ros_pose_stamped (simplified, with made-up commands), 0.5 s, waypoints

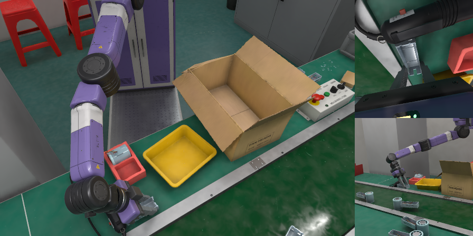R 953 16 23, -20 47 -86, -92 -40 0, 35. Camera 1284 59 802, -65 9 -75, 13 99 0
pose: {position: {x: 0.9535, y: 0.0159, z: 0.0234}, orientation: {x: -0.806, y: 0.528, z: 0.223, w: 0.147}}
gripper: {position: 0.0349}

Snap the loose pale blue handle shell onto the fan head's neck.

pose: {position: {x: 0.9521, y: 0.0151, z: 0.0620}, orientation: {x: -0.802, y: 0.532, z: 0.228, w: 0.149}}
gripper: {position: 0.0150}
